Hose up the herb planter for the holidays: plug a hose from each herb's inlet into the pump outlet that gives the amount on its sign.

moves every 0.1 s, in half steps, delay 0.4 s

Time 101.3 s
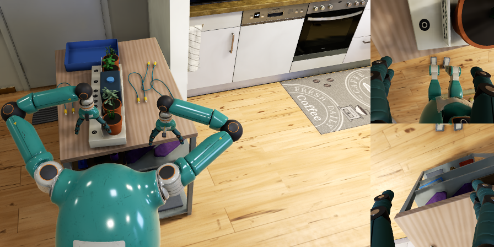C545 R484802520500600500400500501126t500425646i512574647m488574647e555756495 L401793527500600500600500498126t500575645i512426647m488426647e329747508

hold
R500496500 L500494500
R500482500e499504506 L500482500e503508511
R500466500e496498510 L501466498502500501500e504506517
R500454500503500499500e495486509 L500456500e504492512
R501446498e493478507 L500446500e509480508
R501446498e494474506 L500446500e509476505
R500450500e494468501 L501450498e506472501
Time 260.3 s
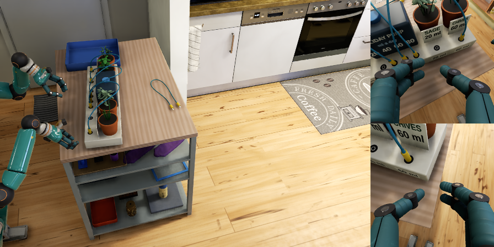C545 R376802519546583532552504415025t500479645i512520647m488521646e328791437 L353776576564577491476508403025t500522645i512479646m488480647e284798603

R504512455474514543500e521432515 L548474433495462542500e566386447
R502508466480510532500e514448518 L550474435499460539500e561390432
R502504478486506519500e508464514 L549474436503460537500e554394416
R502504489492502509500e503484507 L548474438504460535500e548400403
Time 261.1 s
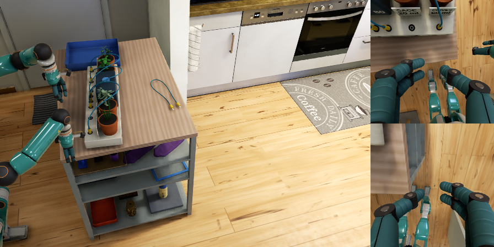C545 R376807501495600495537498407025t500479645i512520647m488521646e337766443 L366762548508600495512494401025t500522645i512479646m488480647e309743596

hold
hold
hold
hold
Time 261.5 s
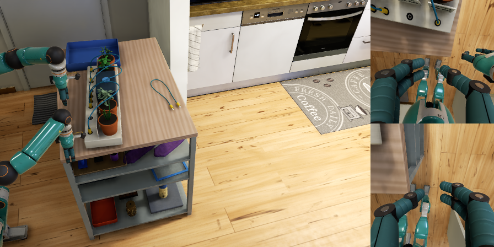C545 R376807501494600495537497407025t500479645i512520647m488521646e338765444 L371759540492600500531502405025t500522645i512479646m488480647e315728576

hold
hold
L499502502
hold
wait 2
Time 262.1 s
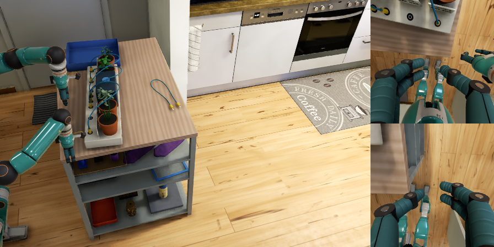C545 R376807501494600495537497407025t500479645i512520647m488521646e338765444 L372759540493600500531502405025t500522645i512479646m488480647e315727575

B501499499
B505496497
B512492493
B520486487
B528480482
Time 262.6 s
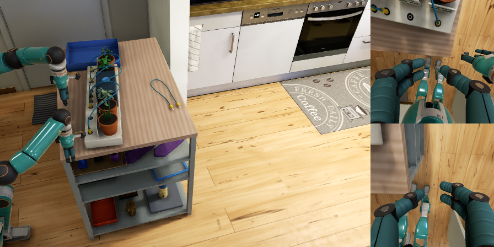C545 R376807501494600495537497407025t500479645i512520647m488521646e338765444 L371759540493600500531502405025t500522645i512479646m488480647e315727575

B535475478
B540471475
B544468472
B548465470
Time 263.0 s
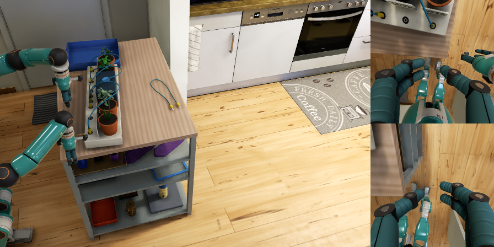C545 R381806496495600495535497406025t500479645i512520647m488521646e342765439 L377759535493600500529502404025t500522645i512479646m488480647e322727571

B551463468
B552462466
B552462466
B551462467
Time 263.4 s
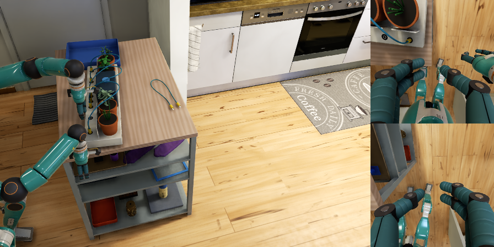C545 R399807476494600495528497404025t500479645i512520647m488521646e355765422 L398759515493600501522502402025t500522645i512479646m488480647e345727555

B550463468
B547465470
B543469472
B538473476
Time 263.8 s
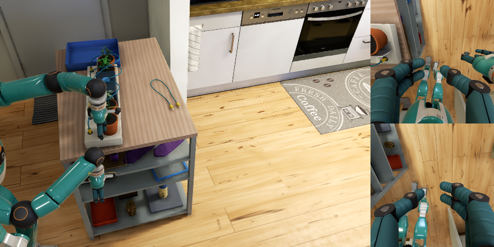C545 R421807446494600496519497402025t500479645i512520647m488521646e372765398 L424759485493600502512502401025t500522645i512479646m488480647e375727531

B532477480
R496498502 B525482484
B518487488
B510493493
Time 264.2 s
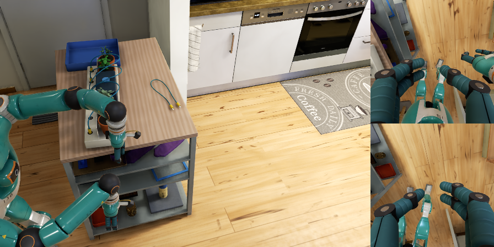C545 R438807417493600497510498400025t500479645i512520647m488521646e385765373 L445759456493600502503503400025t500522645i512479646m488480647e400727506

B504498499
B505499505
B512497513
B520495521
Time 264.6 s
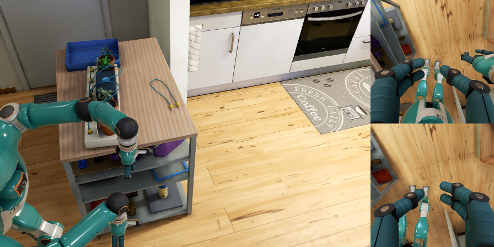C545 R447807401493600497505498400025t500479645i512520647m488521646e391765359 L455759439493600503498503400025t500522645i512479646m488480647e413727491

B528493528
B536492534
B542491541
B547490547
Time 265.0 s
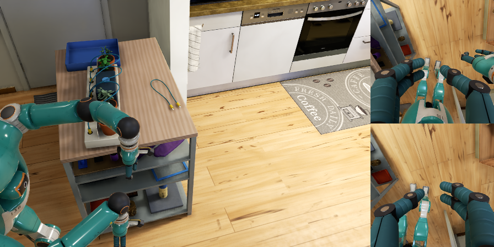C545 R449806402494600497506497400025t500479645i512520647m488521646e395765359 L457758440494600502499502400025t500522645i512479646m488480647e415727491

B553489553
B558488558
B562488562
B565487565
